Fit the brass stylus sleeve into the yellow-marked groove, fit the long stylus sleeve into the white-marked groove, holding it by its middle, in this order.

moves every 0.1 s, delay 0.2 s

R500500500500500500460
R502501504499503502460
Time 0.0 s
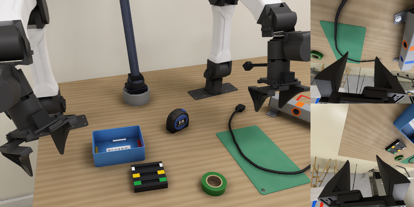C533 R442609360532593481560495580075 L586614423512592462598495520075

R507502510498506505460
R511504518496511509460
R515504524494514512500
R517505527493517514500
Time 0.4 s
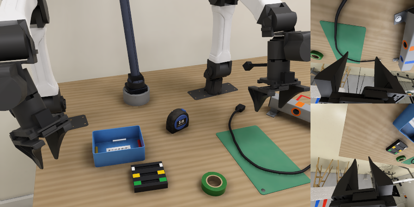C533 R444610363526594478565500576012 L586614423512592462598495520075

R518505529493518514500
R518505530493519515500
R518505530493519515500
R517505530493519515500
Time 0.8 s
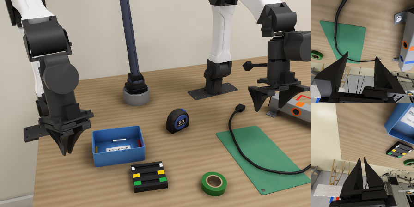C533 R450612372505595468578517561010 L586614423512592462598495520075

R517507531494519515500
R517508531493519516500
R517509530493518515500
R516510527493517514500
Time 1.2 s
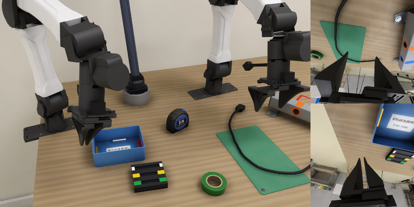C533 R456614383480591463584535541010 L586614423512592462598495520075

R514511523494515512500
R511509518495512510500
R508507513496508507500
R506504508498505504500
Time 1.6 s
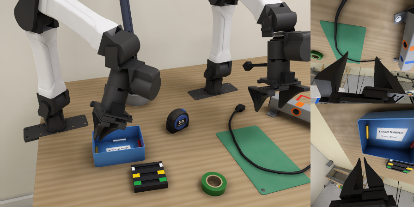C533 R461618392458583462583552521010 L586614423512592462598495520075

hold
hold
hold
hold
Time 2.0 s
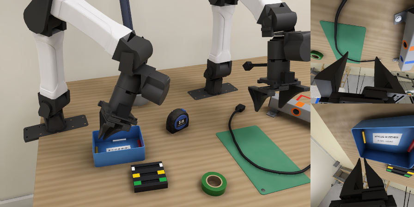C533 R462618393455581463582554518010 L586614423512592462598495520075

R496513502
R492527504500501499500
R489535506
R489533506500501498500
R492525504
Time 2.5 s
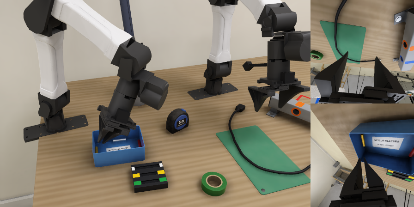C533 R459626394455581463583554517010 L586614423512592462598495520075

R494518503
R496513502
R496511501
R497511502
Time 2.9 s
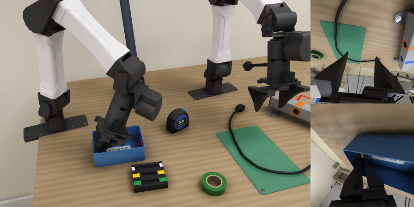C533 R457633395456582463583553517010 L586614423512592462598495520075

R497511503
R497508502
hold
hold
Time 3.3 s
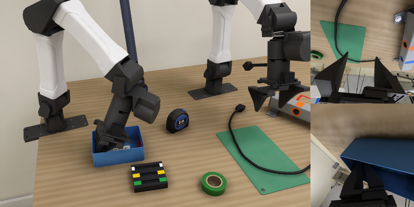C533 R457635395457582463584552517010 L586614423512592462598495520075

hold
hold
R497507502501500501497
hold
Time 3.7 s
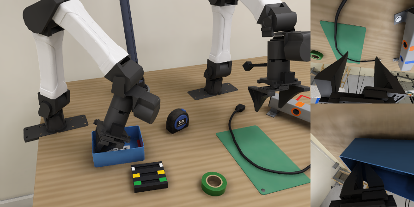C533 R457635395457582463584552517010 L586614423512592462598495520075

hold
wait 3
R502494502
R507481501501500500500
R516465499502498499500
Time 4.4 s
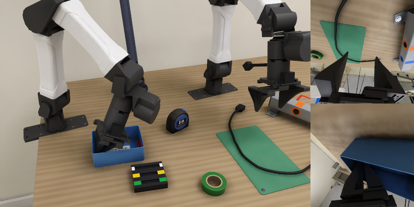C533 R457634395456582463583552517008 L586614423512592462598495520075

R525458497502494497500
R528466495504488496500
R525480493506482495500
R522493492508479495500
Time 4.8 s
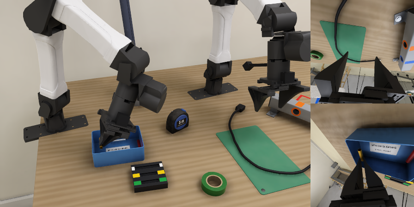C533 R463623394460584463583550524008 L586614423512592462598495520075

R521498492508477495500
R523499492508477494500
R523498491508477494500
R522498490508477494500
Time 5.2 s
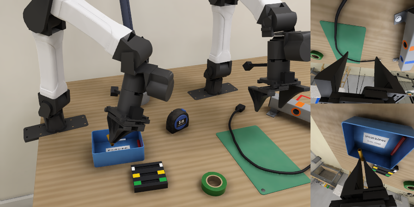C533 R471622392476590463575541552008 L586614423512592462598495520075

R521498489508477494500
R520499489508478494500
R521499489508478494500
R521501490508478494500
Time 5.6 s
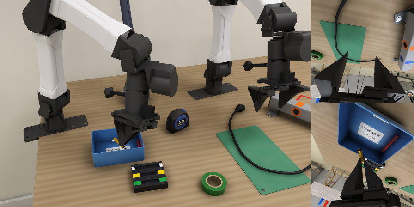C533 R477622389489594468562532572008 L586614423512592462598495520075

R522503490508477494500
R521505491508477495500
R521505491508477495500
R521505491508478495500
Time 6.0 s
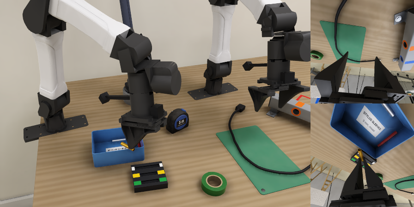C533 R484623386503597476542520588008 L586614423512592462598495520075

R521504490508478494500
R521505490508478494500
R520505490508477494500
R520507490508477494500
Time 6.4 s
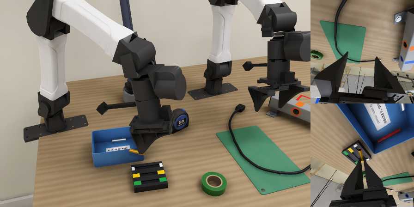C533 R491624383514598488518509598008 L586614423512592462598495520075

R519508490508478494500
R514511489507482495500
R508513487505486496500
R503513488503491498500
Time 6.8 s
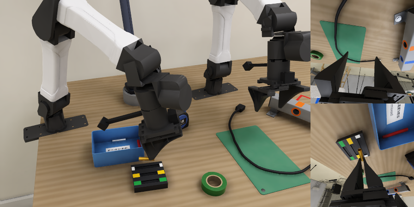C533 R497627379522598504491498600008 L586614423512592462598495520075

R500512489
R499508493
hold
R500503498
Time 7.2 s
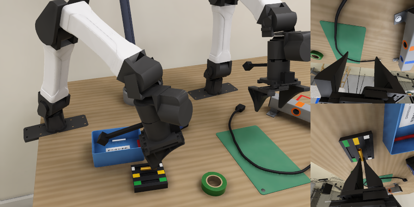C533 R497631377522597506485497599008 L586614423512592462598495520075

hold
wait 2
R499507500500499499500
R499511500500499498500
R498513500
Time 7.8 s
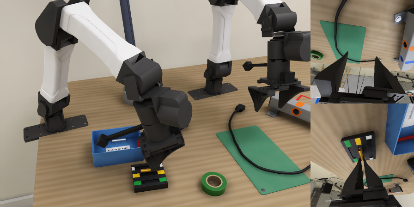C533 R497631376523597506485497599008 L586614423512592462598495520075

R499510500
R501505499500499499500
hold
hold
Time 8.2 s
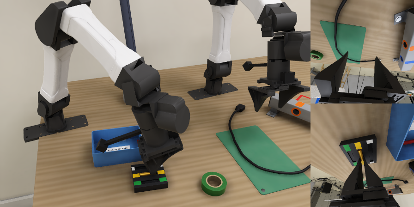C533 R496634376523597506484497599008 L586614423512592462598495520075

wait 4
R501504499500499499509
hold
R500504500
hold
R500498501501501500500
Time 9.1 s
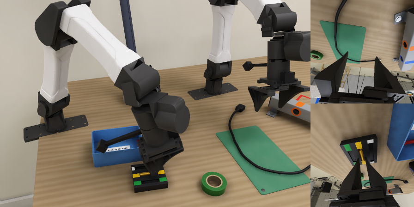C533 R497634376524597506484498599017 L586614423512592462598495520075

R500486503501504499500
R499478505502509498500
R498476506503516496500
R498479508504520495500
R496483509505522495500
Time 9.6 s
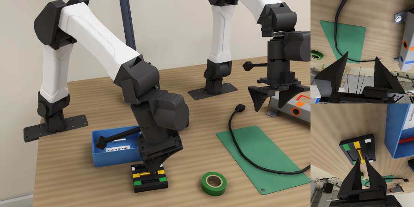C533 R496631377525597506490496599017 L586614423512592462598495520075

R494487511506523496493
R494489511506524496500
R494491511506524496500
R494491511505523496500
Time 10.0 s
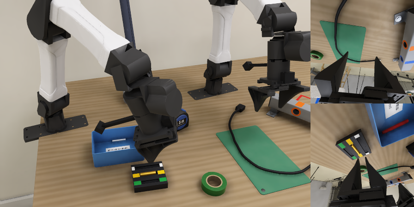C533 R495625380531595504516491598010 L586614423512592462598495520075

R493493511505523496500
R493495512505523496500
R493498513506524496500
R492499513506524496500
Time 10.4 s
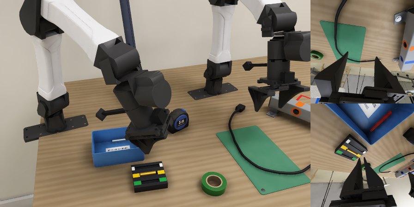C533 R493622384536593500541483589010 L586614423512592462598495520075

R492500513505524496500
R491500512505523496500
R491500512505524496500
R491500512505524496500
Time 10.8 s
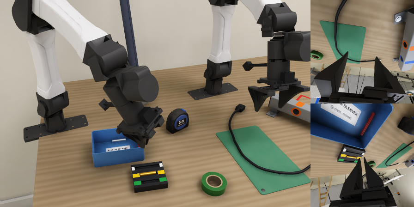C533 R490622389541591495566474571010 L586614423512592462598495520075

R491500512505524496500
R491500512505524496500
R491500512505524496500
R491501512505523496500
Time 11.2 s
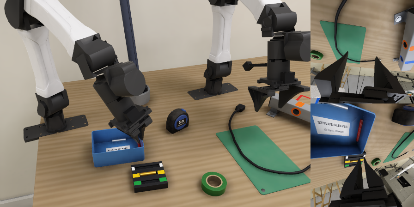C533 R488622393543590490580468551010 L586614423512592462598495520075

R492501512505522497500
R493501511505519497500
R495500509504515498500
R496500507502511498500
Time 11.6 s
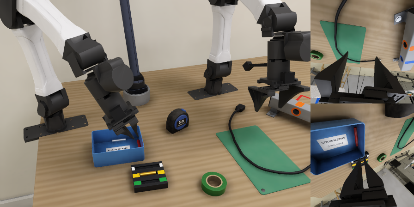C533 R485623397543589484589462526010 L586614423512592462598495520075

hold
R498500503
R499500501500501500500
R499500501500501500500
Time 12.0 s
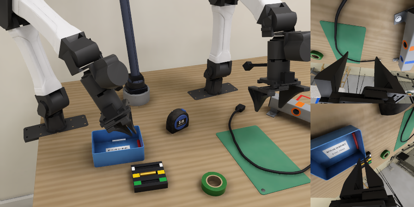C533 R484623399543588481590459515010 L586614423512592462598495520075

hold
hold
R503514503501500500500
R506528505
R506536506502500501500
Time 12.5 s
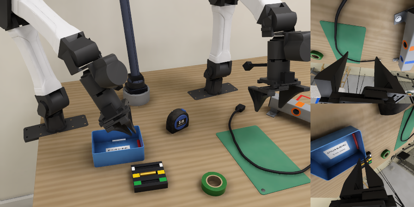C533 R484623400543588481590459514010 L586614423512592462598495520075

R506534506
R505526505
R504519504
R502515504
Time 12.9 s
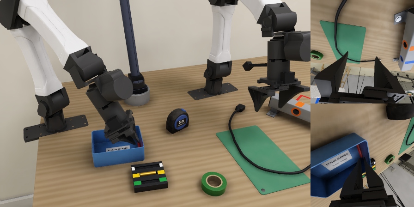C533 R487634401543589483590459513010 L586614423512592462598495520075

R500513503
R499513503501501501500
R498511503
R497508503
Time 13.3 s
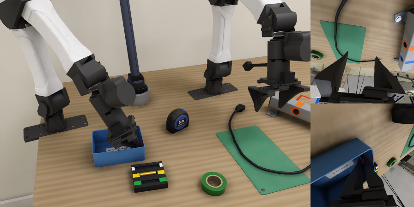C533 R487638402543589482590459513010 L586614423512592462598495520075

hold
R494508504
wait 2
R494508504501500503497
hold
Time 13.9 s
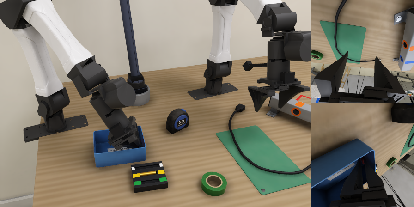C533 R488638402544588482590457513010 L586614423512592462598495520075

hold
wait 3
R492495502
R492482500
R490465497501497503500
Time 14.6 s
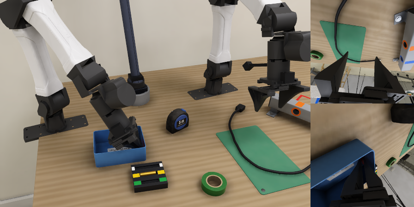C533 R488638402545587481589457513008 L586614423512592462598495520075

R491454491499494501500
R495460489497488501500
R500475491495483502500
R504488493495479503500
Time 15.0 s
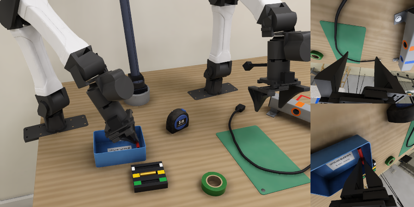C533 R485628401542589484590460516008 L586614423512592462598495520075

R506494493495479503500
R507496493495478503500
R508496492495479503500
R508496491495479503500
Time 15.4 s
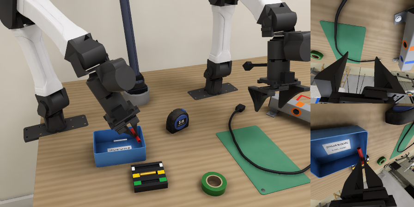C533 R486623398542590490583466543008 L586614423512592462598495520075

R508496491495478503500
R508496493495477503500
R508496494495477503500
R508498494495478504500
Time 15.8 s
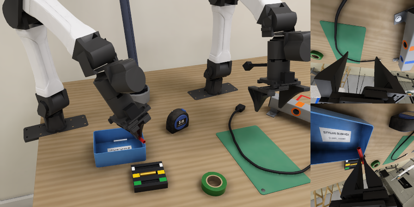C533 R488622396541591494573472562008 L586614423512592462598495520075

R507500493495478504500
R508502493495477503500
R508504493495477503500
R508505494495478503500
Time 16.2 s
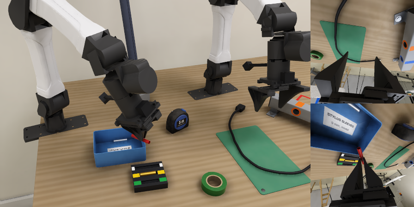C533 R490622393537593499555479581008 L586614423512592462598495520075

R508505494495478503500
R508505494495478503500
R508505493495477504500
R508506493495477504500
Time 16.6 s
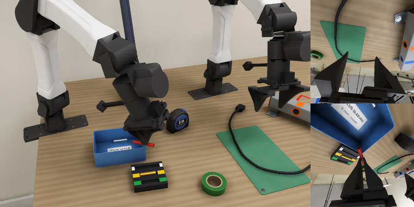C533 R493623391533594502532486594008 L586614423512592462598495520075

R507507492495477504500
R506508492495478504500
R505509491495479503500
R502511490496483503500
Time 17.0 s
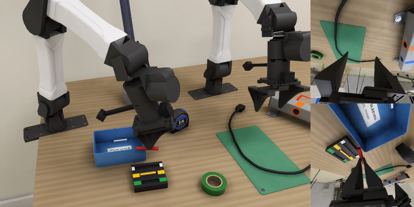C533 R495625388528596505506493600008 L586614423512592462598495520075

R498513488497487502500
R497514490
R497512490499496501500
R496509493
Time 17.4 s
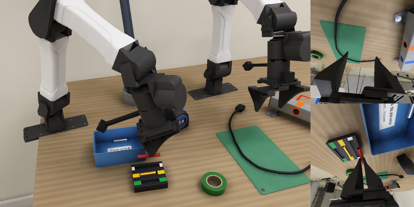C533 R495629385524597506486497599008 L586614423512592462598495520075

R497506496
hold
R499503499500500500500
R499503499
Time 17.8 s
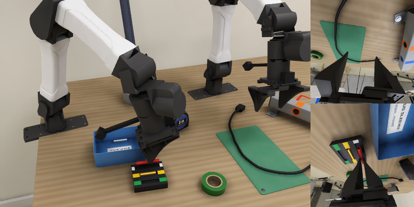C533 R495631383524597506485498599008 L586614423512592462598495520075

hold
hold
R499505497
R498509496
R498511497
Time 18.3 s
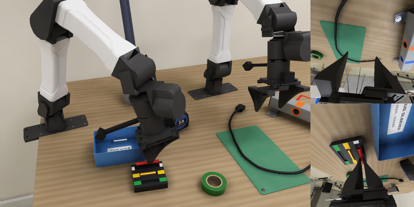C533 R495631383524597506485498599008 L586614423512592462598495520075

R498510498
R499507499
hold
hold
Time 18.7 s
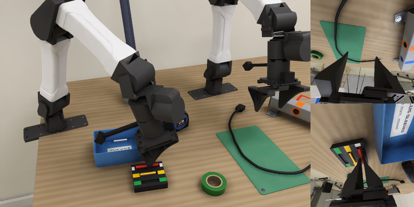C533 R494634382524597506485498599008 L586614423512592462598495520075

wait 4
R501498501501499498500
R502491502501499496500
R504486505501499496500
R505483507501499497500
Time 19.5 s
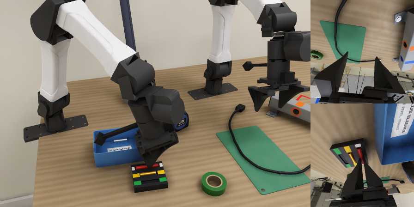C533 R495633382525597506485497599008 L586614423512592462598495520075

R505485506
R506488506
R503495503
R499501499
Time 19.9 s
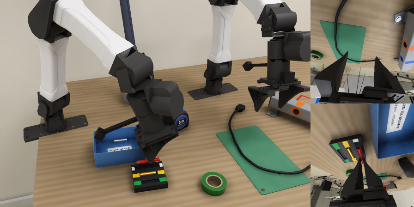C533 R496629384527596507484497599008 L586614423512592462598495520075

R498505497
R497507496
R497506496500500499500
hold
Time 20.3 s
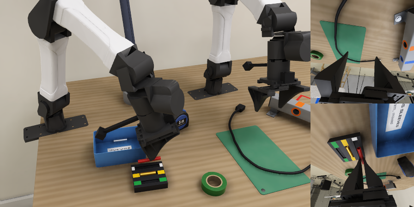C533 R496630384528596507484497599008 L586614423512592462598495520075

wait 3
R498503498500500501500
R496505496499501503500
R495508496
R496510496500501503500
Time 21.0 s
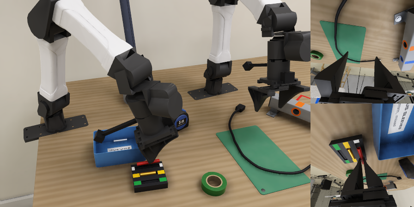C533 R495631383528596507484498599008 L586614423512592462598495520075

R497509498
R498509499
hold
hold
